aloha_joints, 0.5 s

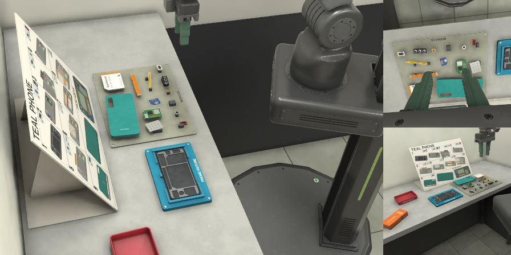R joints -23 20 105 0 55 0, 420 82 232, 0 0 -100, -39 92 0, 39. Torso joints 507. Camera 285 1229 1060, 6 -71 -71, -99 -14 6
[-0.401, 0.347, 1.840, -0.001, 0.958, -0.002, 0.35, 0.507]

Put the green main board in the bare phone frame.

[-0.445, 0.562, 1.797, 0.000, 0.784, 0.042, 0.33, 0.507]
